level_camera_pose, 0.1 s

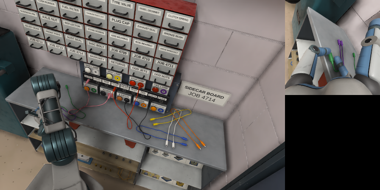R -490 925 739, -45 31 83, 88 0 48, 21, tips 0 -20 157, 124 0 138, 0 20 157, -124 0 138. Base. Camera 1644, 10 70 71, 99 -14 0
R377731435455531583588500548021t500500500i500500500m500500500r500500500 B500500500

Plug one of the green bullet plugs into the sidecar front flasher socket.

R377731435455537581587499549021r500500499
